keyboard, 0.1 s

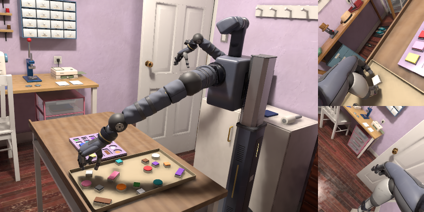R 186 303 1963, 0 100 0, -74 0 68, 96, tips 15 -12 123, 21 106 124, 4 106 125, -13 107 122, -28 104 102. L -226 575 952, 0 100 0, 99 0 16, 20, tips 15 -22 124, 15 -71 126, 6 -43 74, -10 -41 66, -21 -39 60. Camera 616, 2 30 95, 100 -8 0

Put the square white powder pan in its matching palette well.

L> f4 s1 x1
